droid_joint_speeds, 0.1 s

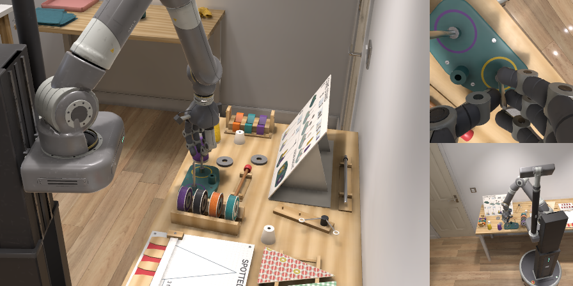R joints -40 36 8 119 -10 28 -80, 369 351 110, -3 5 -100, -53 84 6, 3, tips 0 -12 175, 30 3 175, 0 14 179, -30 4 176. Torso joints 900. Base. Camera 417 -1145 1010, 0 86 -51, 100 1 1

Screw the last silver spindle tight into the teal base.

[-0.64, -0.05, -0.70, 0.08, 1.00, -0.10, 1.40, 1.00, 0.000, 0.000, 0.000, 0.000, 0.000, 0.000, 0.000, 0.000, 0.000, 0.000, 0.000, 0.000, 0.000, 0.000, 0.000, 0.00]
